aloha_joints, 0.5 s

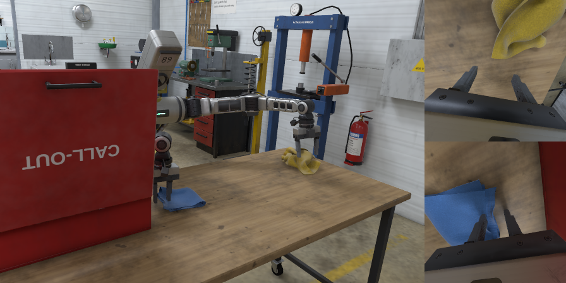R joints 94 37 -99 97 -87 84 67, 462 -147 23, 0 0 -100, -13 -99 0, 38. L joints 106 64 -102 57 92 -86 -26, 512 547 106, 16 6 -98, 32 94 11, 76. Torso joints 292. Base. Camera 1470 -650 573, -78 55 -28, 56 83 5
[1.845, 1.109, -1.783, 0.997, 1.614, -1.496, -0.458, 0.69, 1.649, 0.642, -1.720, 1.690, -1.520, 1.459, 1.168, 0.35, 0.292, 0.000, 0.000, 0.000]

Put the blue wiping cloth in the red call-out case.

[1.845, 1.109, -1.783, 0.997, 1.614, -1.496, -0.458, 0.69, 1.661, 0.648, -1.712, 1.696, -1.509, 1.473, 1.166, 0.37, 0.292, 0.000, 0.000, 0.000]
